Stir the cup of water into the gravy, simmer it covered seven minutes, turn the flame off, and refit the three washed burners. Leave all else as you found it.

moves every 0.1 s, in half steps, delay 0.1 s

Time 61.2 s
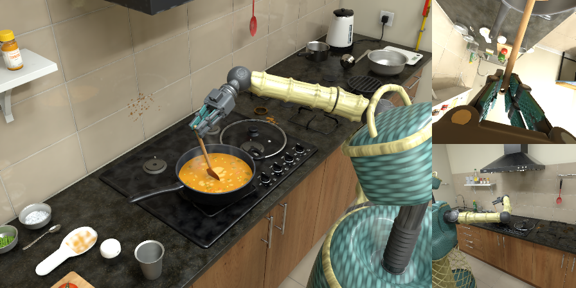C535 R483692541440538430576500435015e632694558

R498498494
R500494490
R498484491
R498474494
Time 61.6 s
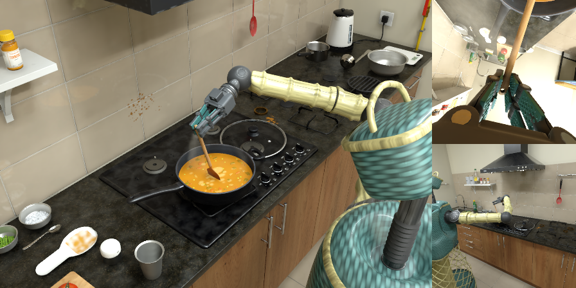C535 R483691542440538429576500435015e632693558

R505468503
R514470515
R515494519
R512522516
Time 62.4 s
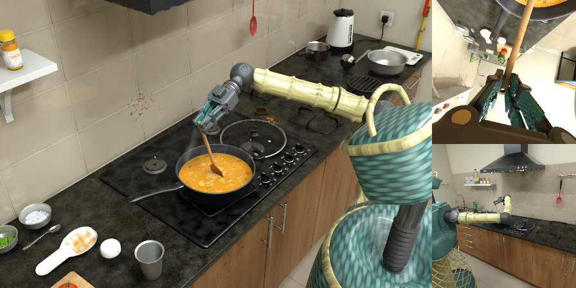C535 R486691545440539430576500436015e633695558

R464502500
R467500477
R486498460
R510498451
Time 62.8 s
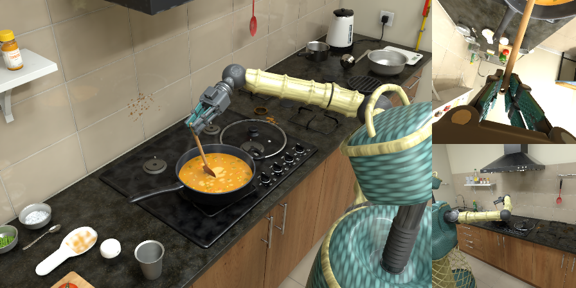C535 R479692544441539429577500436015e628690559

R532498460
R545498480
R546498510
R537498532
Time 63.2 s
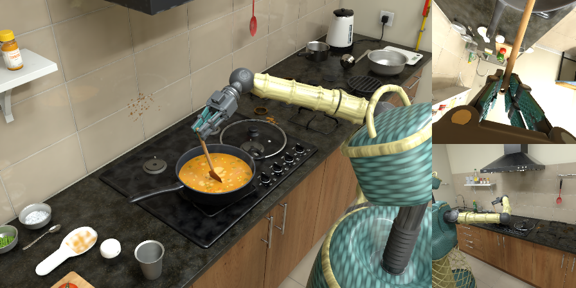C535 R486692538440539430576500435015e634696557

R513500546
R487500545
R463500531
R452498510
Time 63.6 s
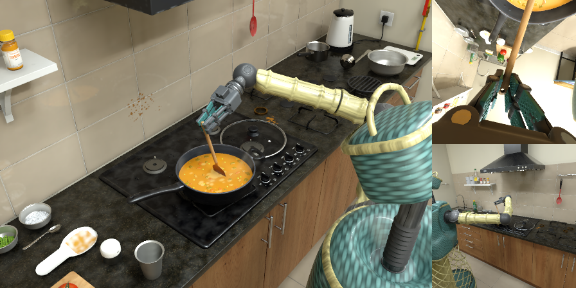C535 R487692548441538429577500436015e635697557

R452496481
R462496458
R484496444
R506498442
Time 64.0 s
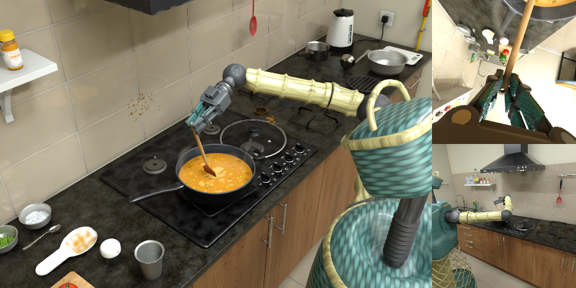C535 R479692545441539429577500436015e628689559

R529498457
R544498478
R547500509
R538502536
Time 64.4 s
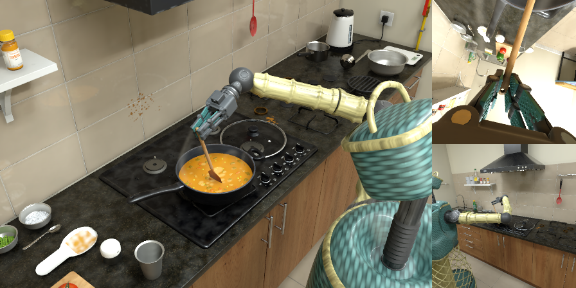C535 R484691538440539430576501435015e633695558

R518504552
R494504558
R472504545
R455502520
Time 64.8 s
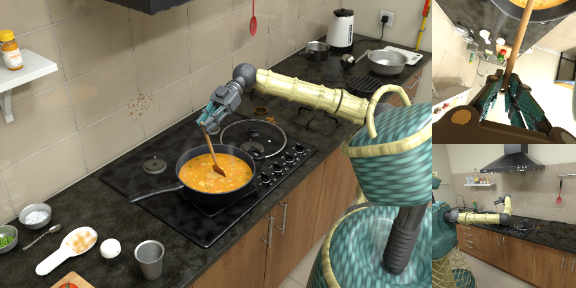C535 R487691547441538429577500436015e635697557

R450500485
R460498458
R483494442
R506494437
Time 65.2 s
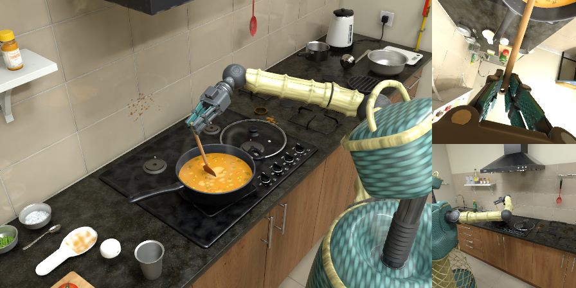C535 R479692546441538429577500436015e628689559

R530496454
R544498475
R545500505
R537502532
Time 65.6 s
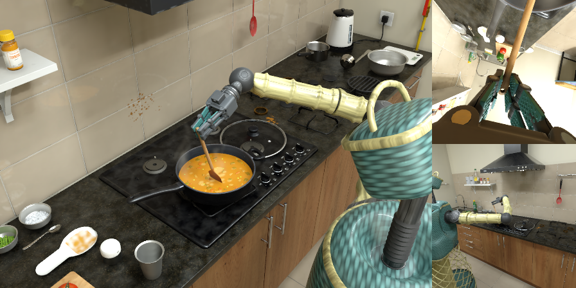C535 R486691538440539430576501435015e633695558

R515502549
R493502556
R471502543
R456504522
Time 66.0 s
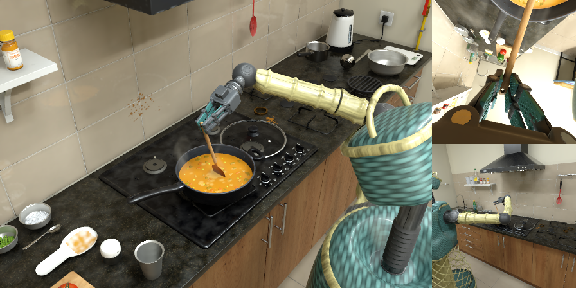C535 R487691547441539429577500436015e635697557

R457502491
R467500467
R484498470
R492496481
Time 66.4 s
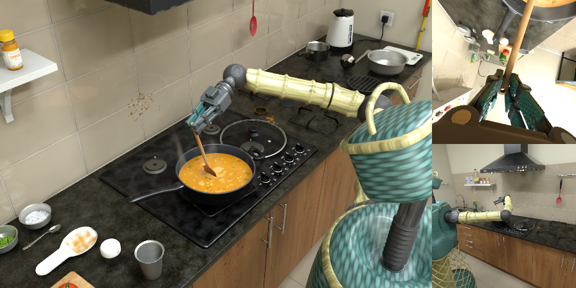C535 R479692546441539429577500436015e629690559

hold
hold
hold
hold
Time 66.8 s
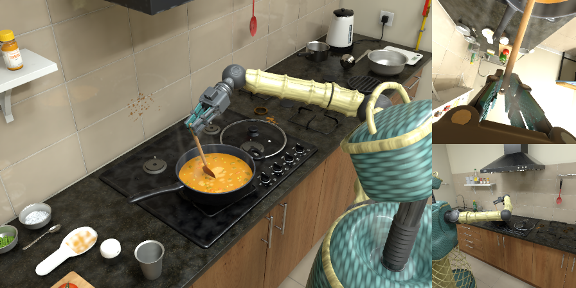C535 R479692544440539430576500435015e628689559

R503500500
R504502505
hold
R502500503
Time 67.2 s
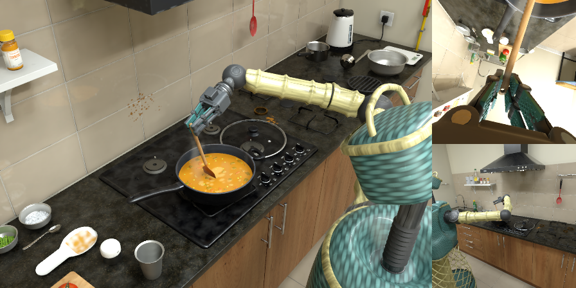C535 R479692544440539430576500436015e629690559

hold
hold
R503500478
R508498455
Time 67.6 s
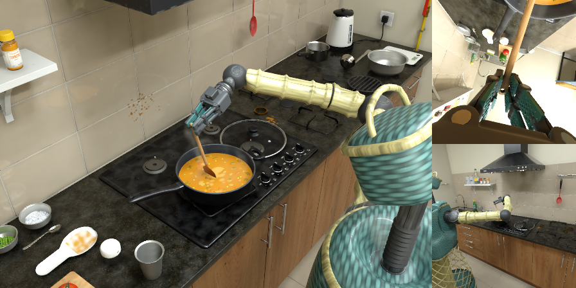C535 R479692545440539430576500435015e629690559

R528496458
R547496476
R549498507e537538489
R539500533e524522491
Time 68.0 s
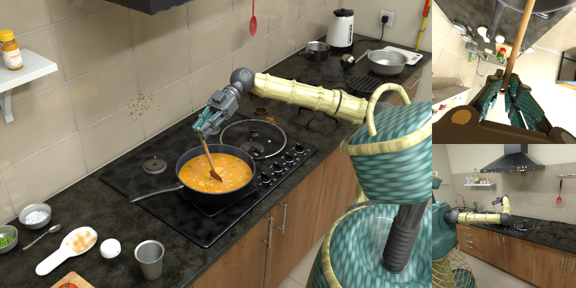C535 R487692538440539430576501435015e634697557

R514502550e503498500
R488500553
R464500538
R450500517
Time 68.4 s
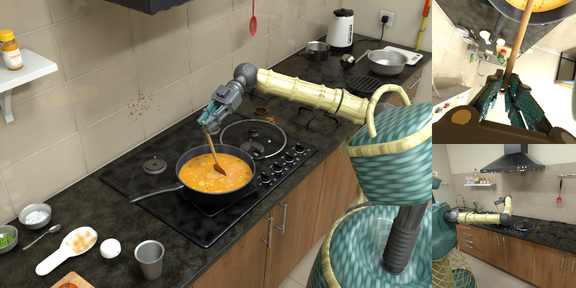C535 R488692549441538429577500436015e635697557

R449498484
R458496459
R483498442
R506498437
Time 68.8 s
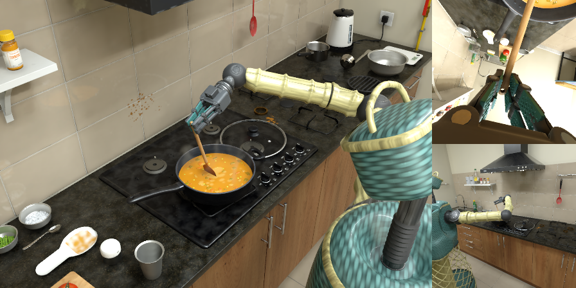C535 R479692546441539429577500436015e628690559

R533496451
R549496475
R550500509
R541502536
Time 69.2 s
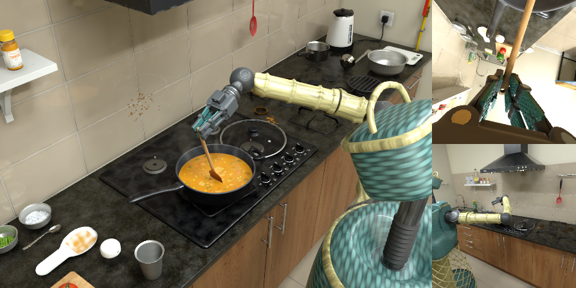C535 R486691538440539430576501435015e634695557

R516504553
R492504557
R467504546
R452502523
